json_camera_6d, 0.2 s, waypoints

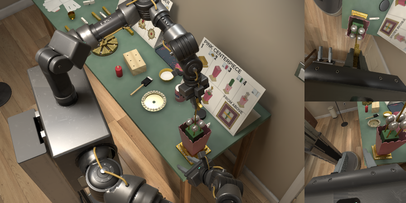R 130 243 1398, -51 -17 84, 75 -57 34, 45. L 176 12 1404, 20 71 68, 82 -50 29, 12. Base. Camera 1565, -6 -57 -82
{"right": {"position": [0.130, 0.243, 1.398], "rotation": [-0.425, -0.802, -0.420, 0.747, -0.573, 0.337], "gripper": 0.045}, "left": {"position": [0.176, 0.012, 1.404], "rotation": [-0.540, -0.499, 0.678, 0.819, -0.498, 0.286], "gripper": 0.012}, "base": [0.000, 0.000, 0.000]}

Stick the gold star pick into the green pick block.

{"right": {"position": [0.130, 0.243, 1.398], "rotation": [-0.425, -0.802, -0.420, 0.747, -0.573, 0.337], "gripper": 0.045}, "left": {"position": [0.177, 0.020, 1.416], "rotation": [-0.539, -0.498, 0.679, 0.819, -0.498, 0.285], "gripper": 0.008}, "base": [0.000, 0.000, 0.000]}
